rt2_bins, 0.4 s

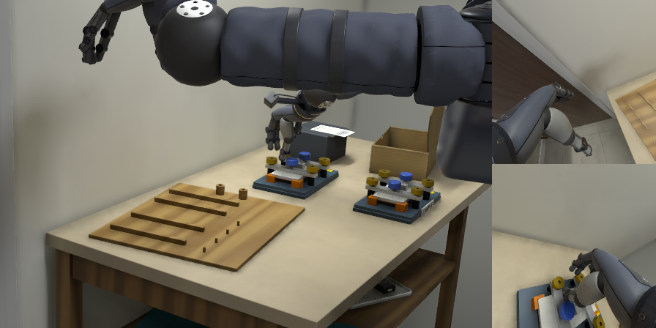R 519 -601 72, 13 -16 -98, 64 -74 21, 35, tips 18 23 124, 24 73 125, 6 73 126, -10 40 66, -21 38 59. L 612 -4 357, 0 0 -100, -100 0 0, 96, tips 15 12 123, 21 -106 124, 4 -106 125, -13 -107 122, -28 -104 102. Base. Camera 73 1142 578, 27 -92 -29, -95 -30 6

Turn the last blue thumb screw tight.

0 101 135 128 128 128 128 155 127 125 128 128 128 128 128 128 128 128 128 128 128 128 128 128 128 128 128 128 128 0 128 128 128 128 128 128 128 128 128 128 128 128 128 128 128 128 128 128
